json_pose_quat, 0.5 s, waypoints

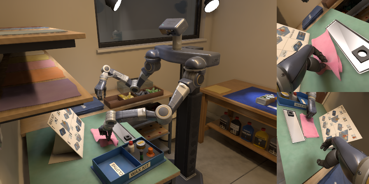R 436 -412 982, 0 0 -100, 78 62 0, 40, tips 15 19 125, 24 74 126, 6 75 126, -10 40 66, -22 39 60. L 555 -59 838, 0 0 -100, 0 100 0, 0, tips 9 -38 124, 23 -48 125, 10 -55 127, -10 -43 56, -22 -42 51. Base. Camera 955 988 1576, -49 -80 -35, -85 53 -3
{"right": {"position": [0.436, -0.412, 0.982], "rotation": [0.001, 0.435, 0.900, 0.002], "gripper": 0.040, "thumb": [0.015, 0.019, 0.125], "index": [0.024, 0.074, 0.126], "middle": [0.006, 0.075, 0.126], "ring": [-0.010, 0.040, 0.066], "little": [-0.022, 0.039, 0.060]}, "left": {"position": [0.555, -0.059, 0.838], "rotation": [0.000, 0.000, 1.000, 0.000], "gripper": 0.000, "thumb": [0.009, -0.038, 0.124], "index": [0.023, -0.048, 0.125], "middle": [0.010, -0.055, 0.127], "ring": [-0.010, -0.043, 0.056], "little": [-0.022, -0.042, 0.051]}, "base": [0.000, 0.000, 0.000]}

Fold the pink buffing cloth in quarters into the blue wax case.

{"right": {"ring": [-0.010, 0.040, 0.065], "little": [-0.021, 0.039, 0.060]}, "left": {"position": [0.554, -0.043, 0.825], "rotation": [-0.001, 0.017, 1.000, 0.000], "thumb": [0.017, -0.062, 0.115], "index": [0.021, -0.039, 0.121], "middle": [0.006, -0.040, 0.119], "little": [-0.021, -0.041, 0.051]}}
